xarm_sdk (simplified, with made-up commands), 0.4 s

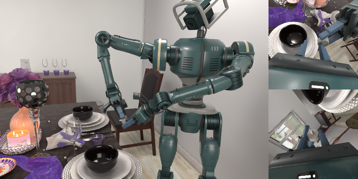R 312 -361 218, 78 48 -40, -54 20 -82, 37. L 351 -339 215, -17 -75 -64, -98 17 6, 39. Camera 1198 -188 591, -96 -14 -24, -15 99 3
right.set_servo_cartesian([312.4, -361.3, 217.5, -116.0, 24.4, -70.0])
right.set_gripper_position(286)
left.set_servo_cartesian([351.4, -339.0, 215.1, 174.2, -49.7, -95.5])
left.set_gripper_position(305)

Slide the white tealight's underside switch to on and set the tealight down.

right.set_servo_cartesian([307.3, -353.4, 198.2, -119.9, 24.4, -70.3])
right.set_gripper_position(264)
left.set_servo_cartesian([349.6, -350.5, 234.4, 171.2, -53.5, -91.6])
left.set_gripper_position(304)
